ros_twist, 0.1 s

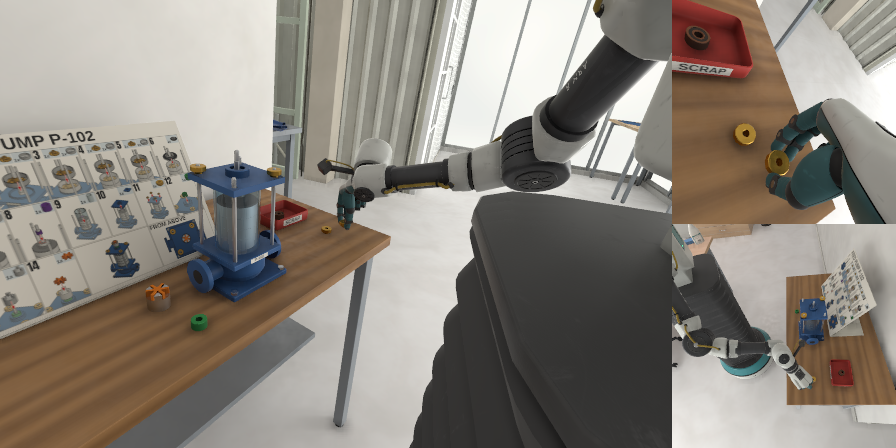R 339 -655 46, 1 0 -100, 40 -92 0, 20, tips 15 28 124, 24 64 126, 6 62 125, -10 40 61, -21 39 55. Base. Camera 211 210 435, 16 -90 -42, -97 -22 10

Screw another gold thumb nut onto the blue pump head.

twist: {linear: {x: 0.064, y: 0.059, z: 0.152}, angular: {x: -0.01, y: -0.02, z: 0.64}}
gripper: {position: 0.005}
thumb: {thumb_x: 0.000, thumb_y: 0.000, thumb_z: 0.000}
index: {index_x: 0.000, index_y: 0.000, index_z: 0.000}
middle: {middle_x: 0.000, middle_y: 0.000, middle_z: 0.000}
ring: {ring_x: 0.000, ring_y: 0.000, ring_z: 0.000}
little: {little_x: 0.000, little_y: 0.000, little_z: 0.000}
cmd_vel: {linear: {x: 0.000, y: 0.000}, angular: {z: 0.00}}
